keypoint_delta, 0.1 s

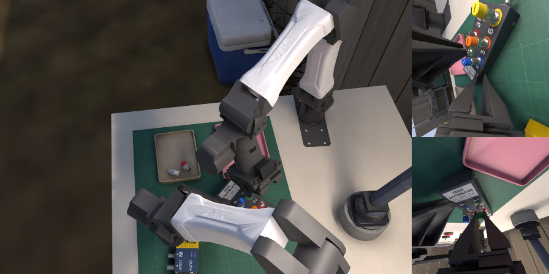R 95 840 428, 34 86 -37, 75 -1 66, 13. L 41 865 406, 36 63 69, -29 77 -56, 15. Camera 1719, 0 83 56, 100 0 0

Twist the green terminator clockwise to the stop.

R505500505491500496488500484 L500500500501496502498503497
